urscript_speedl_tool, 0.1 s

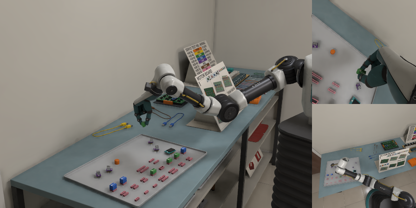R -50 560 1455, 7 100 -7, -86 9 50, 2, tips 15 35 124, 17 58 125, 7 45 62, -10 43 55, -22 42 50. Base. Camera 722, 0 31 95, 100 0 0

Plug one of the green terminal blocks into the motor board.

speedl(in_tool([-0.117, 0.126, -0.167, 0.13, 0.05, -0.24]), a=5)
rq_move(255)
set_thumb([0.000, 0.000, 0.000])
set_index([0.000, 0.000, 0.000])
set_middle([0.000, 0.000, 0.000])
set_ring([0.000, 0.000, 0.000])
set_little([0.000, 0.000, 0.000])
set_base([0.000, 0.000, 0.00])
